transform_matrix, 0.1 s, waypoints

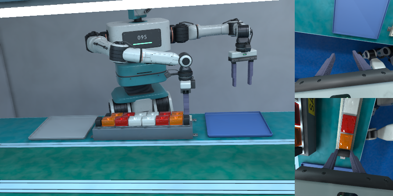R 416 138 46, 0 0 -100, -94 33 0, 46. L 372 449 139, 0 1 -100, -5 -100 -1, 70. Base. Camera 1855 -340 659, -93 19 -33, 22 97 -7
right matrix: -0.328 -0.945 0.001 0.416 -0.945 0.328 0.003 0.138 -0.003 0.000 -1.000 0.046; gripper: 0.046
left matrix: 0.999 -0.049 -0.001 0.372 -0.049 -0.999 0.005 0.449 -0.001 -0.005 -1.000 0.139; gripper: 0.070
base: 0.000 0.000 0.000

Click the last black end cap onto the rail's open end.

right matrix: -0.324 -0.946 -0.001 0.416 -0.946 0.324 0.006 0.138 -0.005 0.003 -1.000 0.033; gripper: 0.035
left matrix: 0.999 -0.048 -0.004 0.372 -0.048 -0.999 0.005 0.449 -0.004 -0.005 -1.000 0.139
